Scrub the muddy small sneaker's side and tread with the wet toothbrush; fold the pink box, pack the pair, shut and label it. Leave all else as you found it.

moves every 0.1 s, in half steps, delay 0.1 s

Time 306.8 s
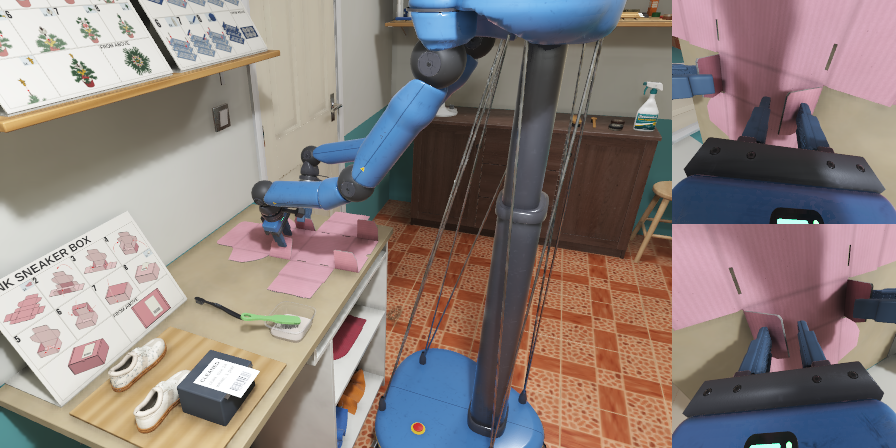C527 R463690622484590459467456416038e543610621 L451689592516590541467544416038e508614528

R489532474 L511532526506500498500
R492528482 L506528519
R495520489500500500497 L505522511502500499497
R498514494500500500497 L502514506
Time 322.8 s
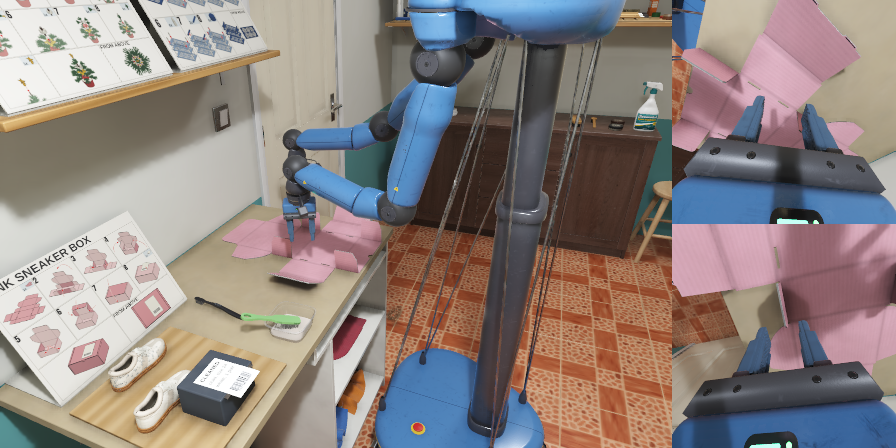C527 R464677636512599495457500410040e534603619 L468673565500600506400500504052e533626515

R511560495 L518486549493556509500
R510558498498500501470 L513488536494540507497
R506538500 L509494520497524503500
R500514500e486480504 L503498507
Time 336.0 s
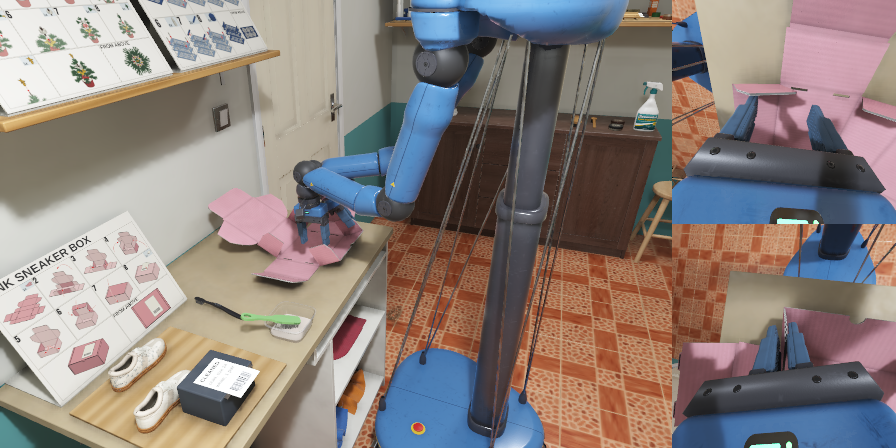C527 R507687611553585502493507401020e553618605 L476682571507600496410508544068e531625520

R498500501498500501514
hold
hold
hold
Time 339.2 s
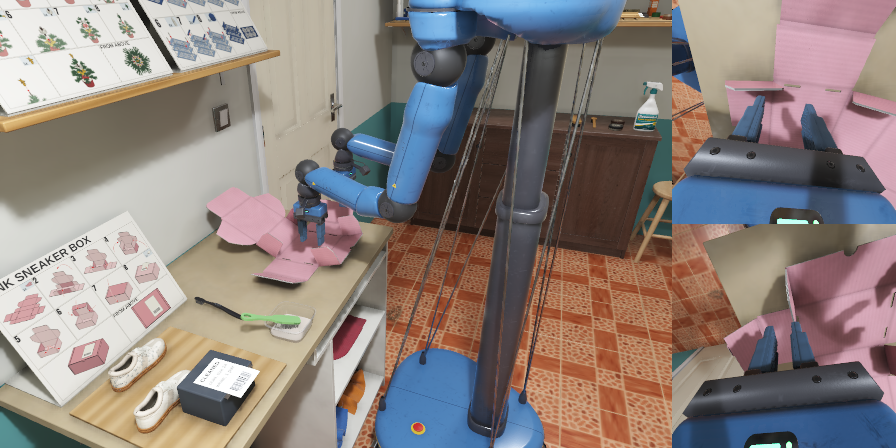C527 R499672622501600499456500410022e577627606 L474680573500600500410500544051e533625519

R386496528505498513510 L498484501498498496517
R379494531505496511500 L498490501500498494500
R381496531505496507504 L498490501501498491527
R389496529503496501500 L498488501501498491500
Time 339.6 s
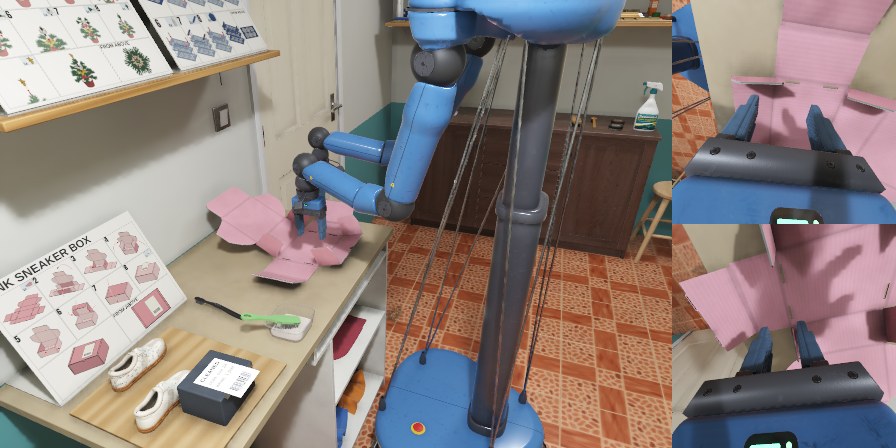C527 R474672629493600503459500409040e559621610 L474676573503600500410503543074e532625520

R402498526501496497500 L498486501499498492510
R442522516 L501486502499498492500
R481546506503498501492 L501486502499498492505
R497552503 L500488500500498494500
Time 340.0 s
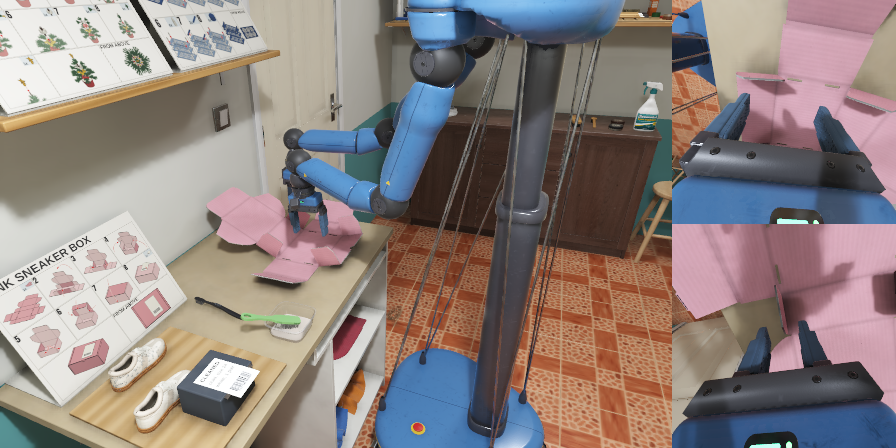C527 R457676633495600504461501408040e538607614 L473673573510600500409509541094e529624522

R501544502500500500486 L502492499500498496500
R500532500 L502496499
R497520499501500502470
R500512500
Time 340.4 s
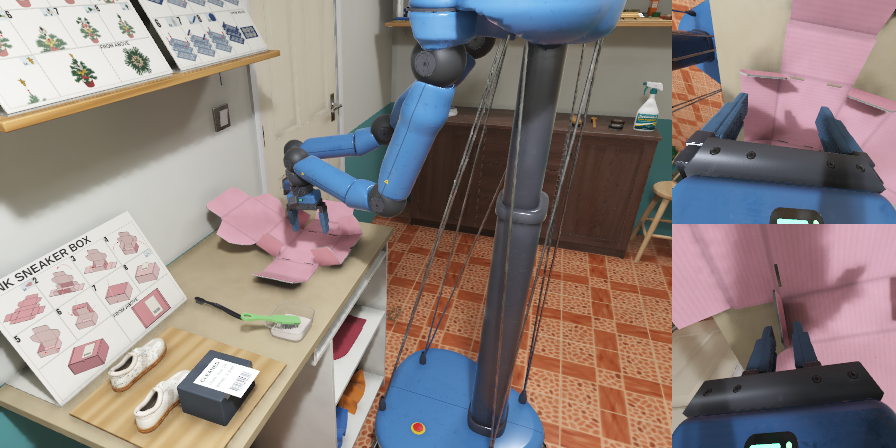C527 R457684633495600504461502408019e535605615 L474672573513599500409512540094e527623523

hold
R502500499
hold
hold
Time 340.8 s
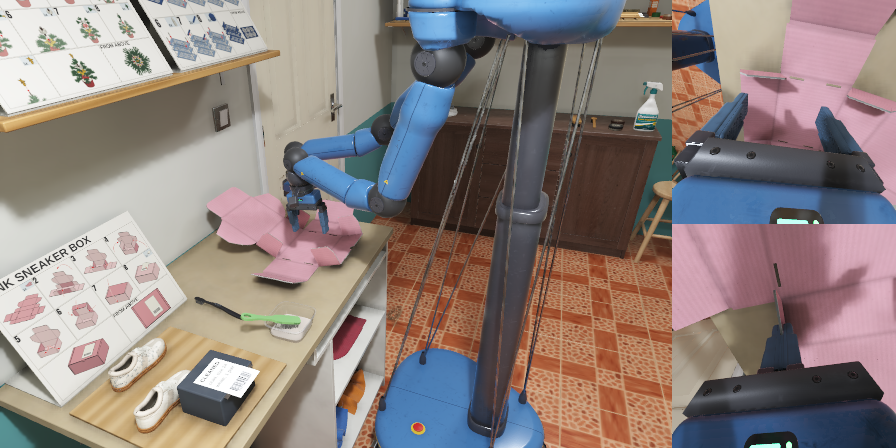C527 R457685633494600504461502408002e535605615 L474672573513599500409512540094e527623523

R506500498503502501500
R511500495506502504500
R521498493509504507500
R531498491511506511500
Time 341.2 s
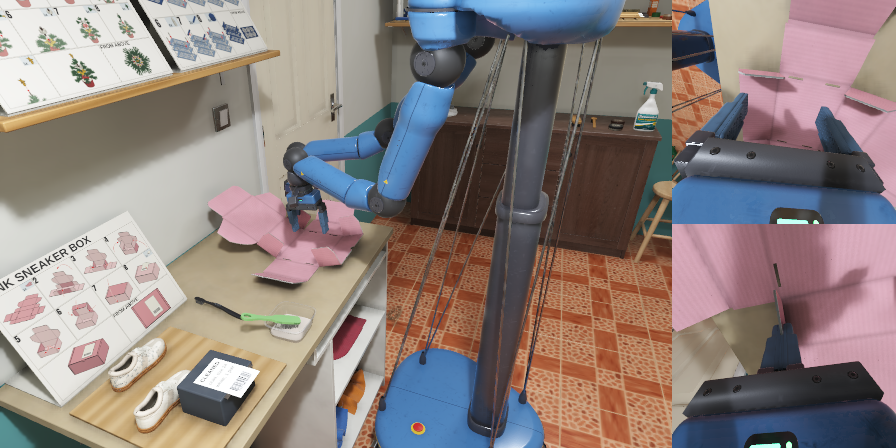C527 R458685633492599508459504409002e538608613 L473672573513599500409512540094e527623523

R537498491514508513500
R543498488519510514500
R545500483526514520500
R546500481532518525500
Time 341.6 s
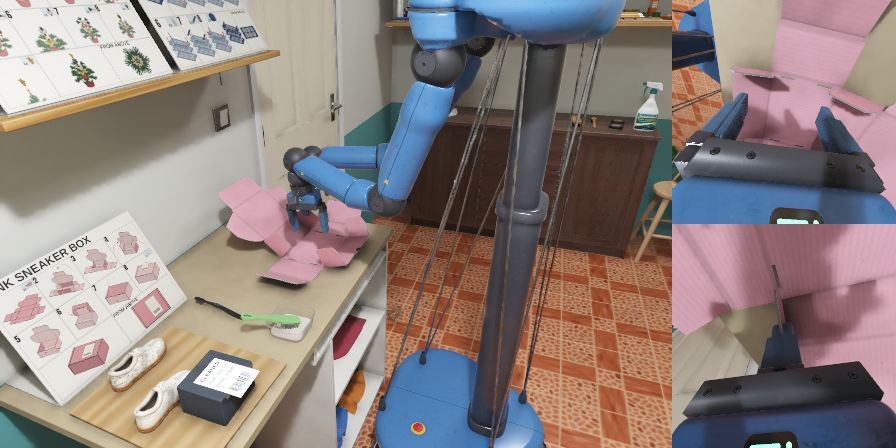C527 R467684630482596521452510413002e553618608 L474672573513599500409512540094e527623523

R545500477537522530500
R540502477537522536500
R536504483533514543500
R534506488526504547500
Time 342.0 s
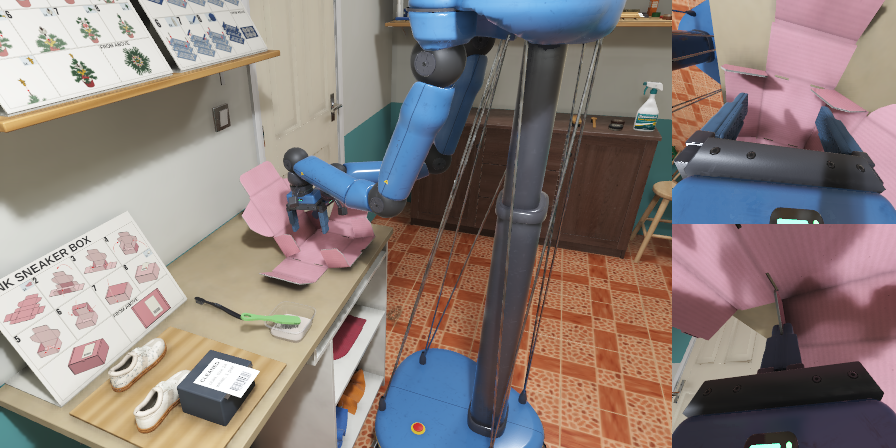C527 R476684625465580548434516426002e573626601 L474672573513599500409512540094e527623523

R528508490523500545500
R522508491519500540500
R518508490517498534500
R514508492513498527500
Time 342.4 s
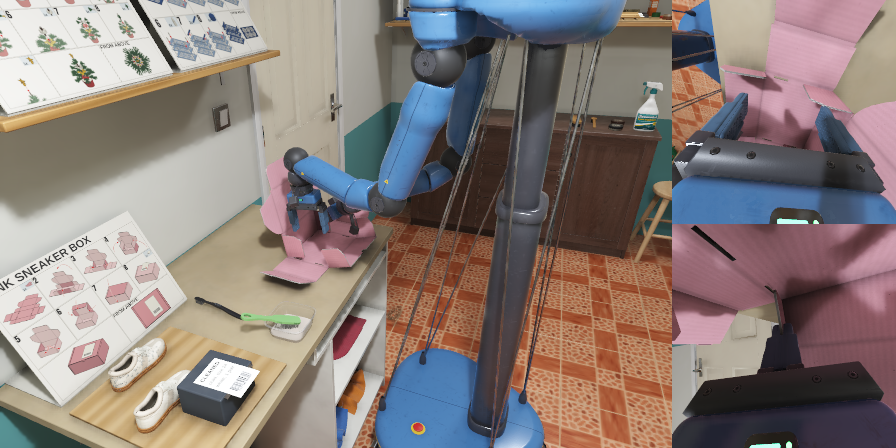C527 R482686623443556560430505429002e589628601 L474672573513599500409512540094e527623523

R507504495509500516500
hold
hold
hold
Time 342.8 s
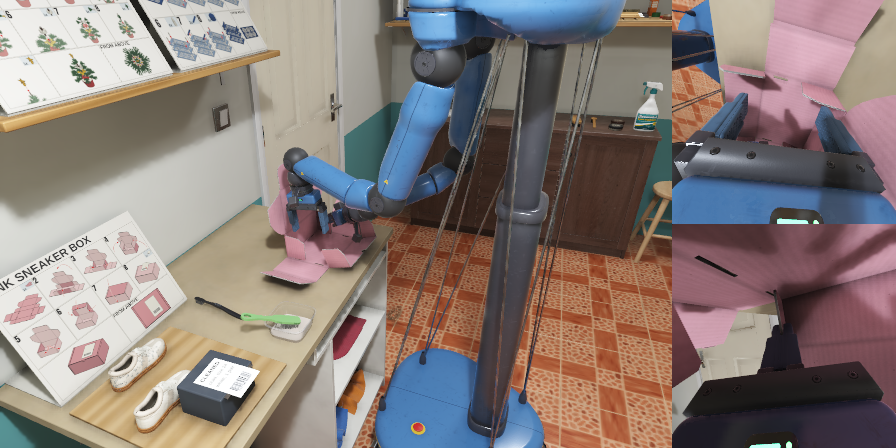C527 R483687622438547562430502429002e592628601 L473672573513599500409512540094e527623523

L488510503498506496500
L476520506497512493500
L482524503496508491500
L494524500497502493500
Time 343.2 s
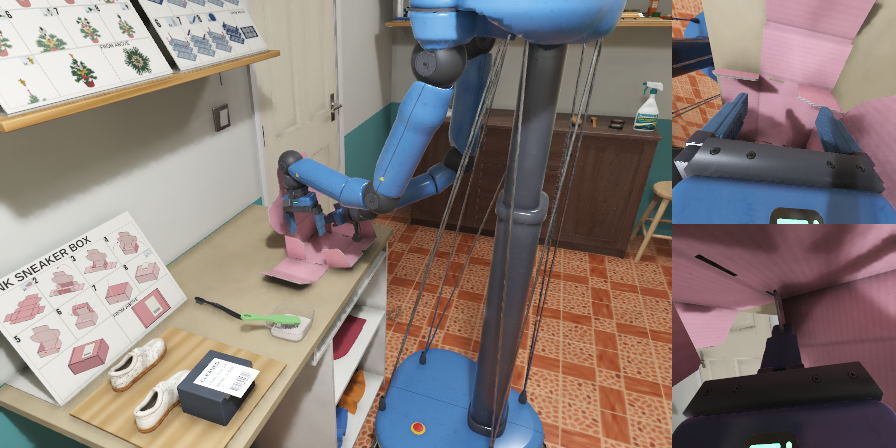C527 R483687622438547562430502429002e592628601 L470675574516599497412516545094e524622525

L500520500498500494500
L502514499
L504510498
L506508498
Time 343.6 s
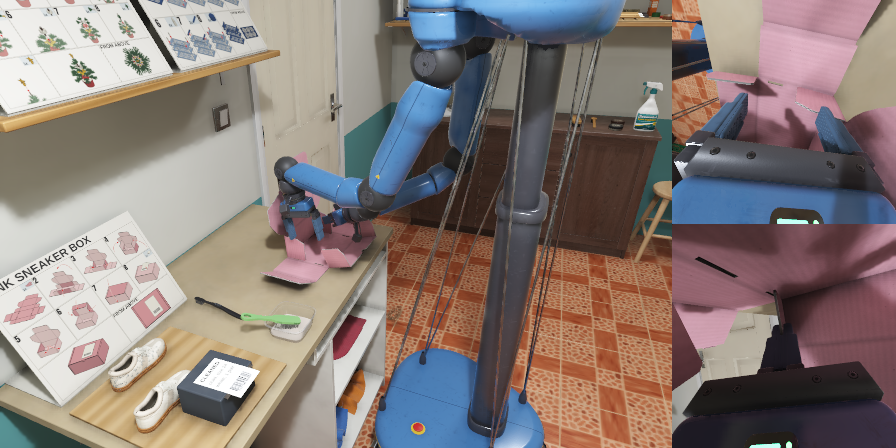C527 R483687622438547562430502428002e592628601 L470679574520598496413519545094e521621527

L506506498
L504506498
hold
hold
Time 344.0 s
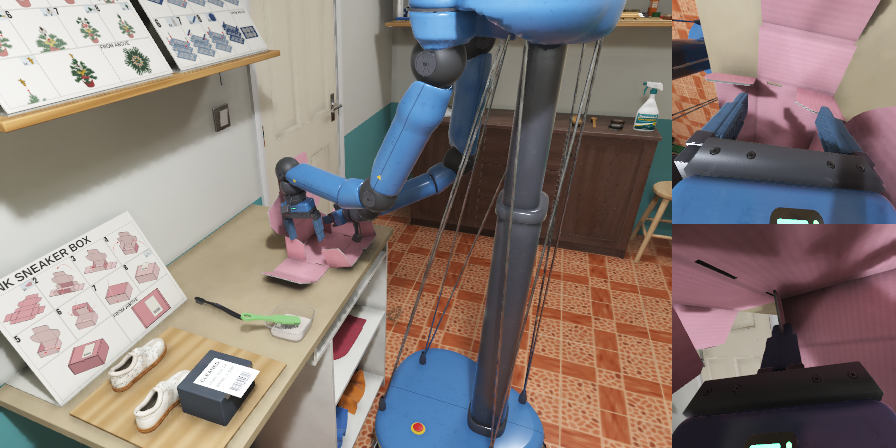C527 R483687622438547562430502429002e592628601 L470679574519598496413518545094e522621526

R500498500498500501520
hold
hold
hold
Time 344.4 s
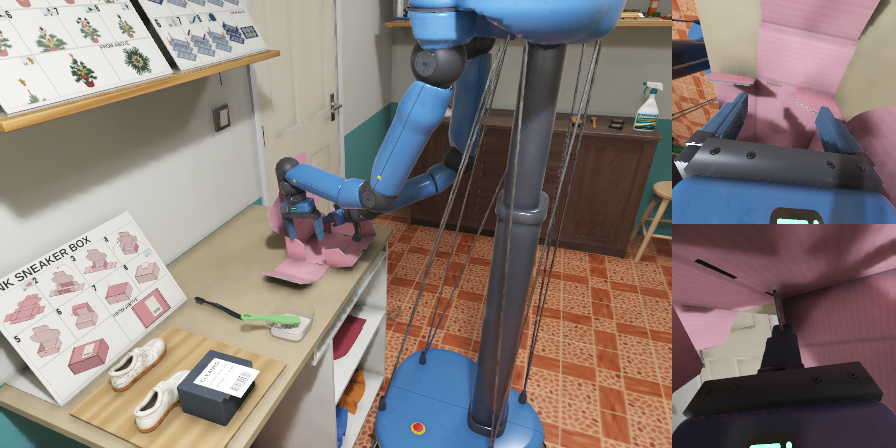C527 R483687622438547562430502428002e592628601 L470679574519598497412518545094e522621526

hold
hold
R502500499500500500508
R506496498 L504506498
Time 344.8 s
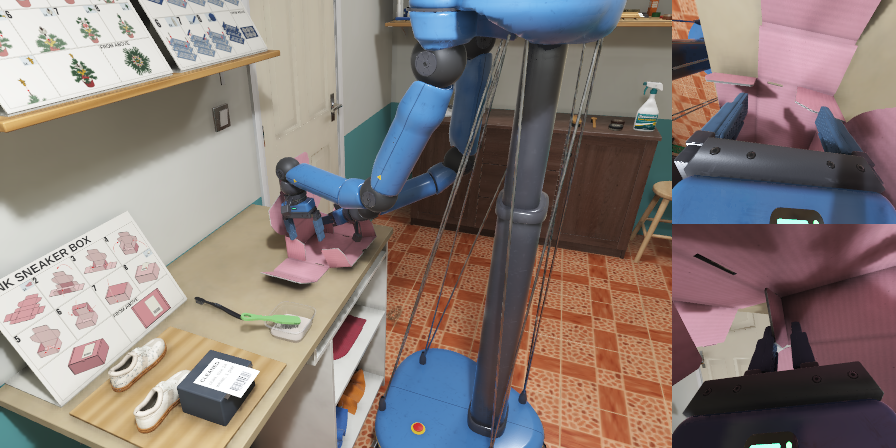C527 R483687622437547562430501429029e592628601 L471679574519598496413518545094e522621526

R512490493500500500504
R521480483 L505506496
R538470471496490500500
R562464461486476497500
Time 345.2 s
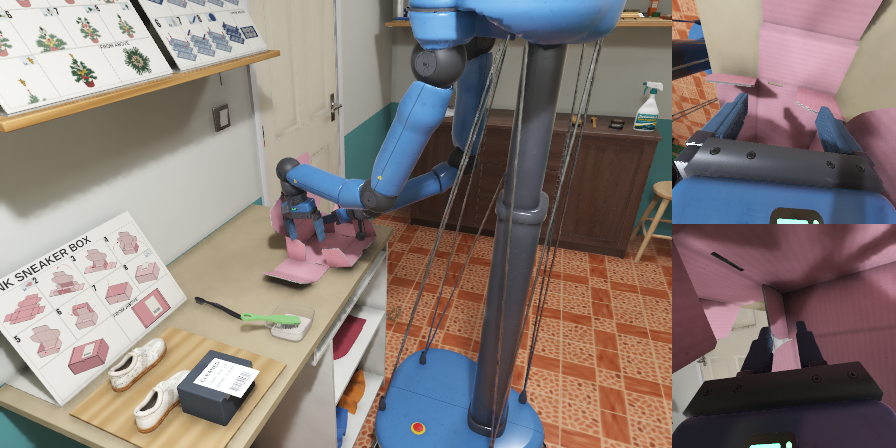C527 R487683619437548561431501428034e595628602 L471679573519598497413518545094e522621526

R584466462482468494504
R597478477484468492500
R591488490487474490500 L502504499
R570496497491484493500
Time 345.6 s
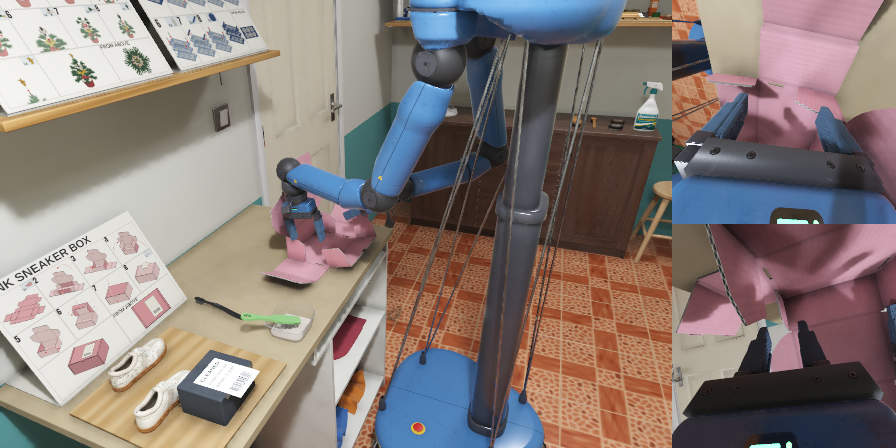C527 R506677613428558539448494415038e620624609 L471679573519598496413518545094e522621526

R543500499496492495500
R516500502499496498500
R501500502500498500503
hold
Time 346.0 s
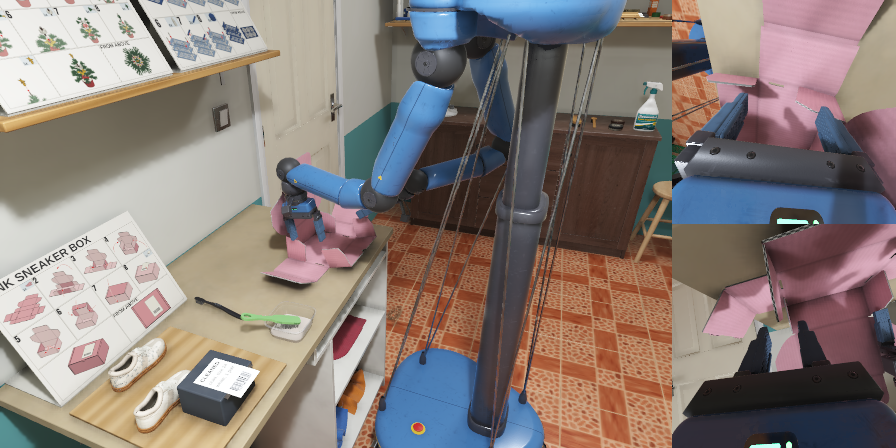C527 R514677613428561533454493412038e632620611 L471679573519598496413519545094e522621526

hold
hold
hold
hold
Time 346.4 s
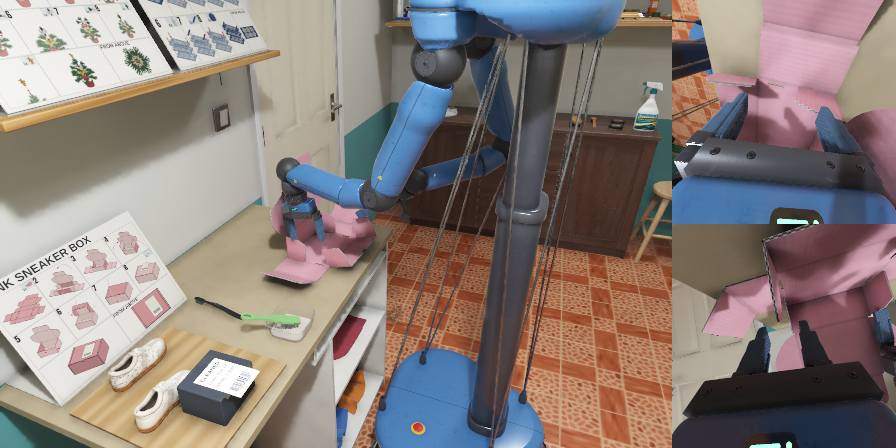C527 R514677613428561533454493412041e632620611 L471679573519598496413518545094e522621526

R512524493496502502500
R523546488493504503493
R524550485
R518544486499500503487
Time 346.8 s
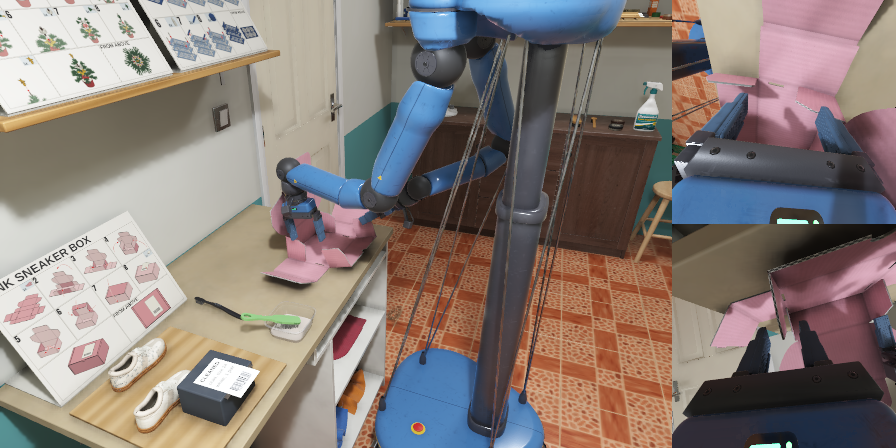C527 R518683611427561533452490413041e632620612 L471679573519598496413518545094e522621526

R513532490
R508520494
R503508497
hold
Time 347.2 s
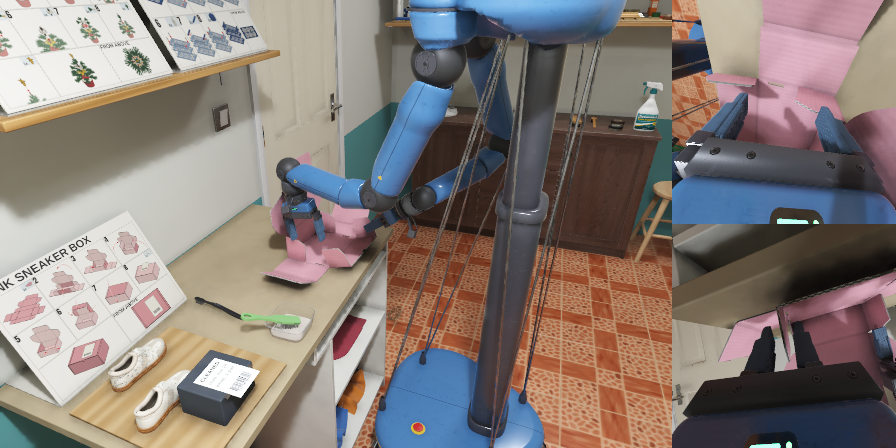C527 R520689609427560532453489413028e631620616 L471679573519598496413518545094e522621526

R500500500
R500500500499500498472
hold
hold
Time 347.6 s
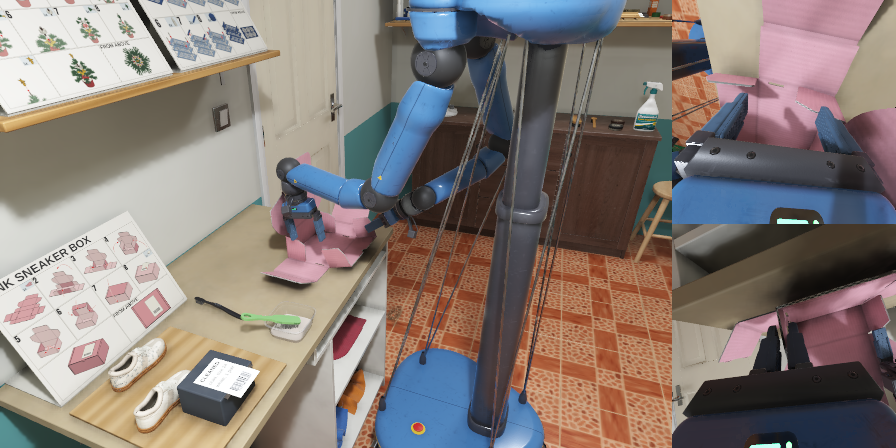C527 R520689609427560532452489413007e631620616 L471679573519598496413518545094e522621526

hold
hold
hold
R494498500503498488500
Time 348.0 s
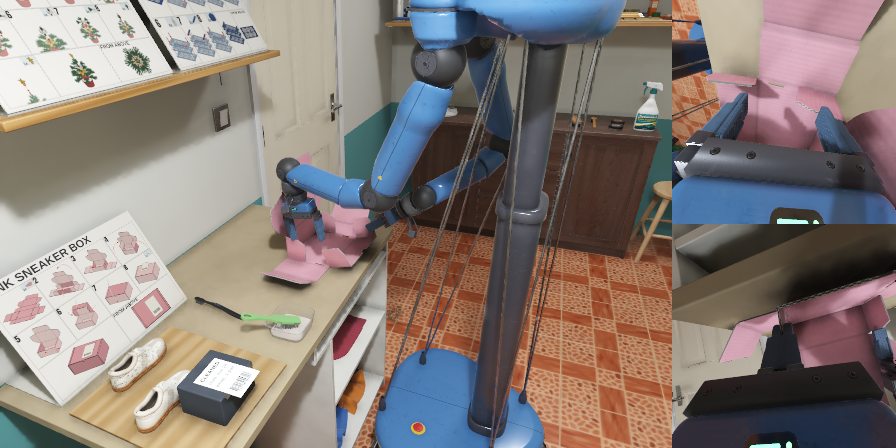C527 R520689609427560532453489413002e631620616 L471679573519598496413518545094e522621526

R489494500506496474500
R483492501506492463500
R477490501507488456500
R473492503508482447500
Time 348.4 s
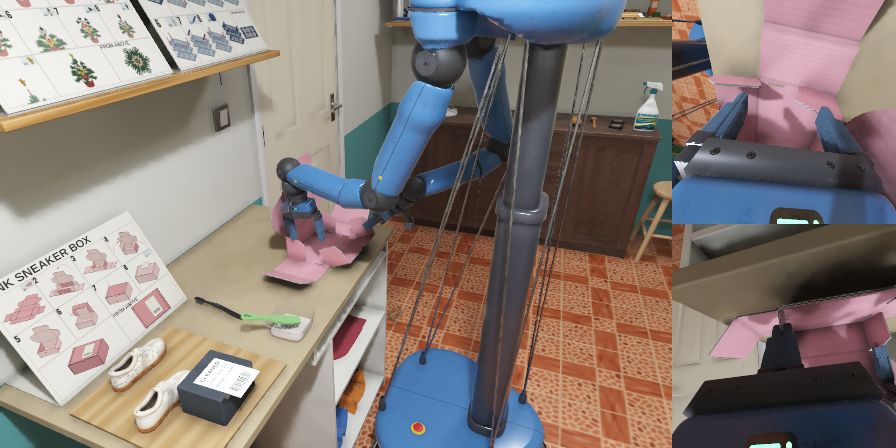C527 R518688609441574531457503410002e628622612 L471679573519598496413518545094e522621526

R470494502507476439500
R468496502499478440500
R468500507491482443500
R470502511482490447500
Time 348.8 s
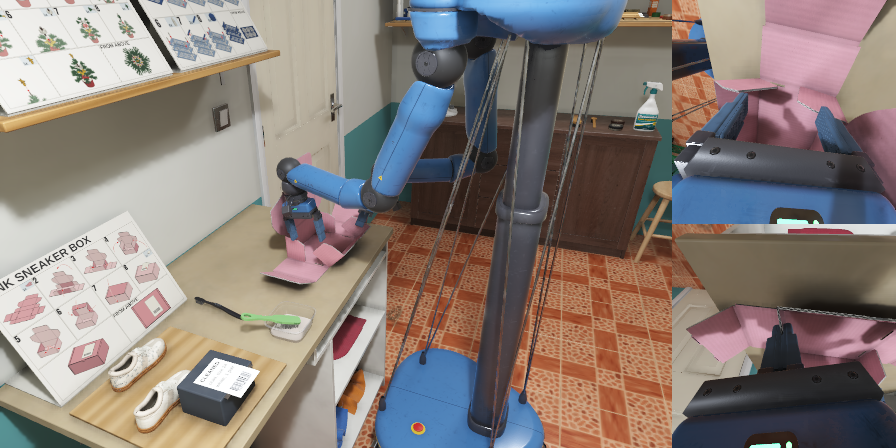C527 R512686609473593525478519405002e610627604 L471679573519598496412518545094e522621526

R471506514476496449500
R473510513478500453500
R475512513480500458500
R480514510482500467500
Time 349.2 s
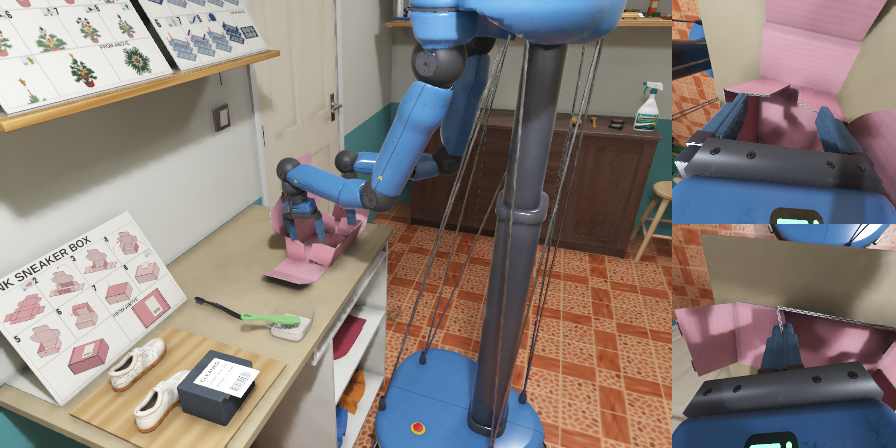C527 R506685612511599509487510401002e582627602 L471679573519598496412518545094e522621526

R486514508487502473500
R492512506492502486500
hold
hold
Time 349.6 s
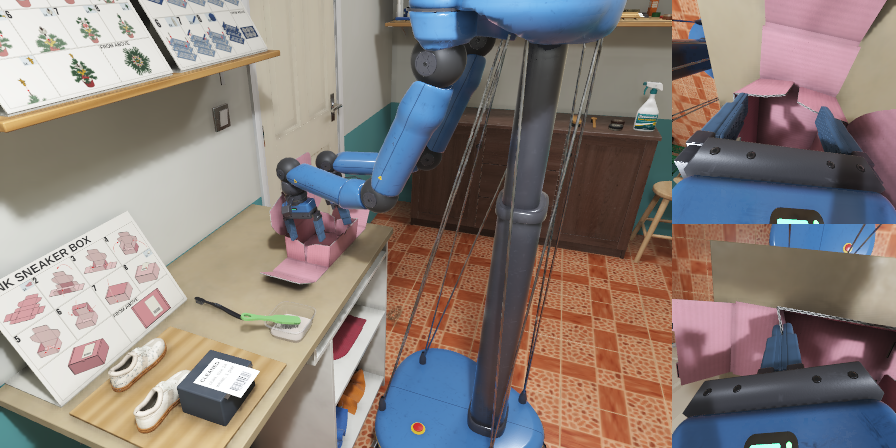C527 R503686613528596500488503401002e566624605 L471679573519598496412518545094e522621526

R500508500501500502500 L502508499500502504500
L502512499501504513500
L501514497502506514500
L501512497503504512500
